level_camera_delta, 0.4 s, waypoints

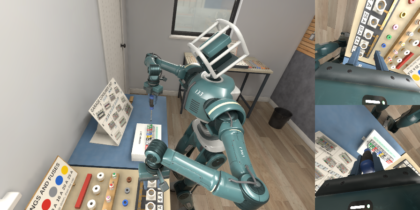R 5 584 857, 0 100 0, 79 0 -61, 29. L 20 651 361, -2 100 0, -99 -2 -16, 42. Base. Camera 847, 4 58 81, 100 -6 0

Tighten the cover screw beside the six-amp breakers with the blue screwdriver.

R500508503500495500471 L500500500 B500500500
